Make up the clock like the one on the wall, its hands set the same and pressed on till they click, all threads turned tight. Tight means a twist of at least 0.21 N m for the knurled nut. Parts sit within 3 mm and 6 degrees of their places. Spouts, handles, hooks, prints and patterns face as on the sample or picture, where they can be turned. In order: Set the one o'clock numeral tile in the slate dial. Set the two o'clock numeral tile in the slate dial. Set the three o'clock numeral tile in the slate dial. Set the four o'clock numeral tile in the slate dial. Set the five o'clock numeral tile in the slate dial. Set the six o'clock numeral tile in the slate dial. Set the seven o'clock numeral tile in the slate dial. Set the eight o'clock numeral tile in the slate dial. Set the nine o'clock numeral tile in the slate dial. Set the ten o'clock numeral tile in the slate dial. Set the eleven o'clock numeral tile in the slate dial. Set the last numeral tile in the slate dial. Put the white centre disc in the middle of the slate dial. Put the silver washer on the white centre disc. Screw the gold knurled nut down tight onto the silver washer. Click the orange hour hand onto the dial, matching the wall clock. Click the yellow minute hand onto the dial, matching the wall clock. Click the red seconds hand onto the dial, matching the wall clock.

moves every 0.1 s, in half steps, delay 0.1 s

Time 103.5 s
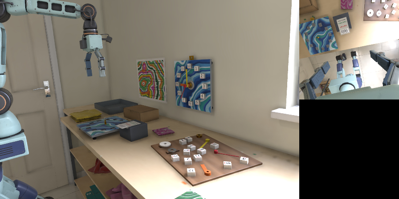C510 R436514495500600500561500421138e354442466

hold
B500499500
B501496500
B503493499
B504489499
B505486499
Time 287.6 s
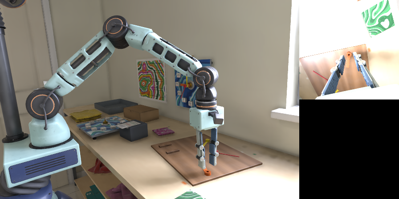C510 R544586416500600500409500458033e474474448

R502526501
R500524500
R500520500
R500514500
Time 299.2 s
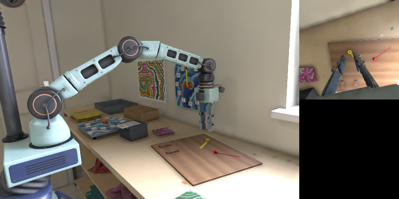C510 R562581487499600500555500417030e481490463

R500518500
hold
hold
R500498500
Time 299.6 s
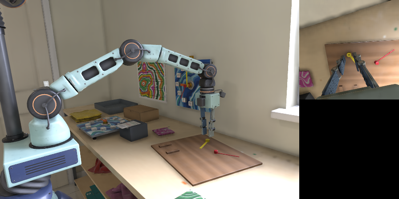C510 R563586487500600500555500417030e482492463

hold
R500506500
R500514500
R497522500
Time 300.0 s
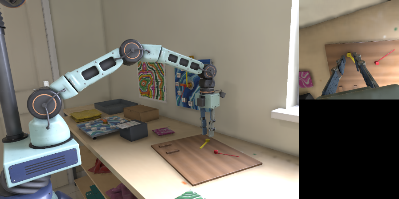C510 R563586487500600500555500417030e482492463

R499526502
R500522500
R500518500
R498510499
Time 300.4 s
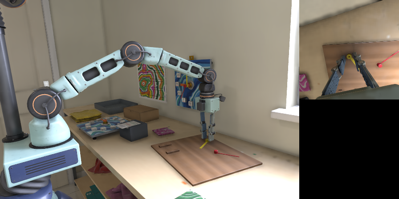C510 R562591487500600500555500417030e482494464

R500504500
R500500500500500500470
hold
hold
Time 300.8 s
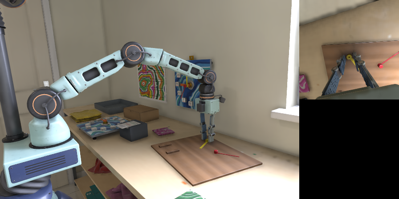C510 R562592487500600500555500417025e482494464

hold
hold
hold
hold
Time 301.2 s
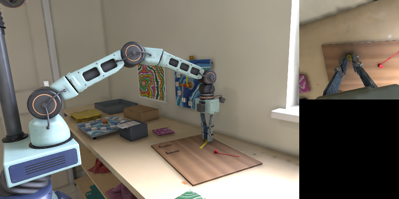C510 R562592487500600500555500417016e482494464

hold
R502490501
R500468500
R495442503500496500500e483474505
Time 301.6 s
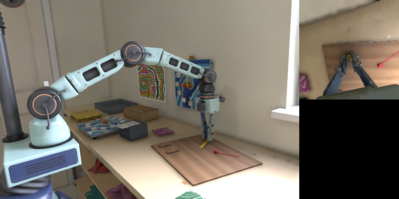C510 R562591487500600500555500417016e482494464

R485422509500490500500
R461418522500476500500
R432424540500456500500
R407446553499442502500
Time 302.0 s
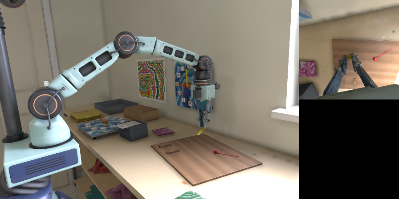C510 R556575490501600501566500425016e477484464

R393472562499434502500
R388492564499432502500
R386498564499430502500
R388500564499432502500
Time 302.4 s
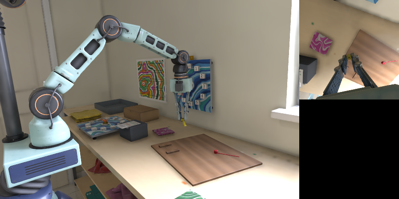C510 R533569503501600500594499465016e462468465

R387500565500430503500
R388498564500430503500
R390498562500432503500
R388500564500432500500
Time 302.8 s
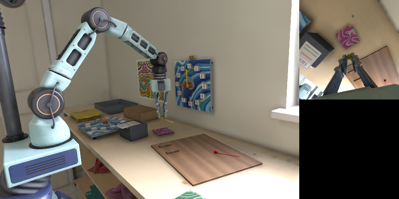C510 R508569517501600500598499518016e450460466

R387502565500432500500
R387500565500432503500
R387498565500430503500
R388500564500430500500
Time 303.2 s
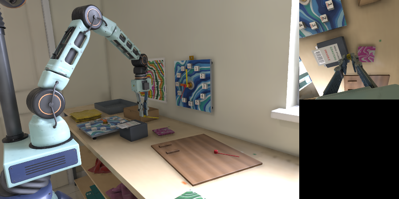C510 R483569531500600500576500565016e442456467

R388500564500432500500
R388500564500432503500
R388500564500432503500
R388500564502432501500
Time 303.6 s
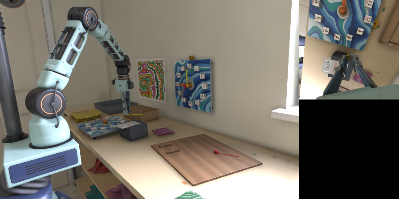C510 R459569544500600500533500594016e437455471

R388502564502432501500
R398502559502442501500
R407506553500456500500
R423508543500472500500
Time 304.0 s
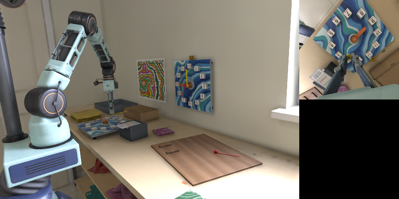C510 R435569558500600500486500599016e434458479

R439514533502486501500e481514533
R461516522
R483516512502498501500
R496514502
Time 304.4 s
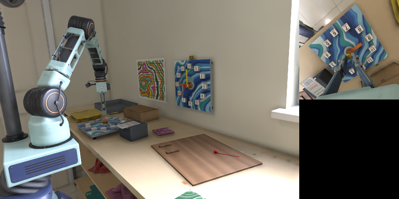C510 R424572564500600500477500597016e430462486

hold
hold
R502500501
hold
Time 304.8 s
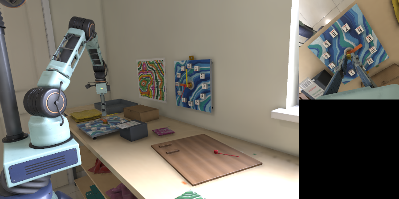C510 R424574564500600500476500597016e430462487

R502502501500502500500
R502502501
R502504501
R503506500
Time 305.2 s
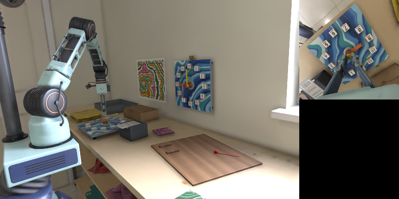C510 R424574564500600500477500597016e430463487

hold
R503504500
hold
R498502499
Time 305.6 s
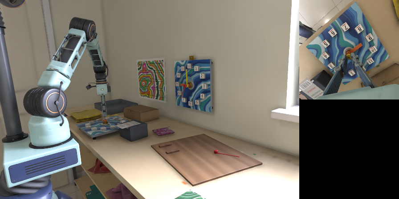C510 R425575564500600500477500597016e431463487

hold
R497500500
R497502503
R497502500
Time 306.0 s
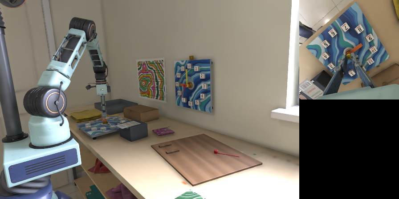C510 R424575564500600500477500597016e430463487

R498506499
R501512498
R501518498
R502522501
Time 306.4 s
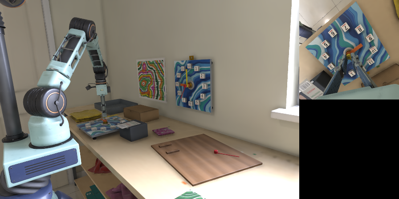C510 R424577564500600500477500597016e430463488

R500512500
R500506500
hold
hold
R500514500
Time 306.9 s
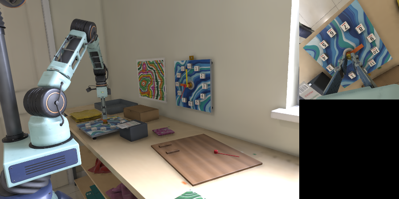C510 R424579564500600500477500597016e431464489

R500528500
R500536500
R500538500
R500538500
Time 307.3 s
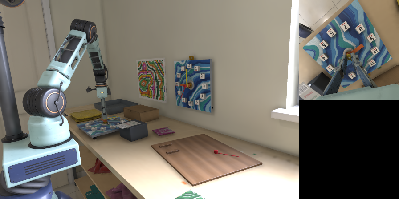C510 R424579564500600501477499597016e431465489

hold
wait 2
R500516500
R500500500
R500496500
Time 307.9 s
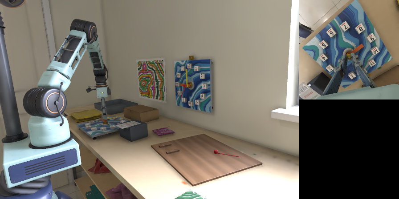C510 R424580564500600501477499597016e431465489

hold
hold
R500496500500500500513
hold
hold
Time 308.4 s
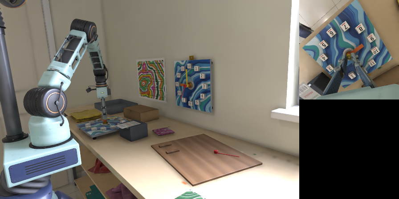C510 R424579564500600501477499597019e431464489

hold
hold
hold
R501490498
R505470497
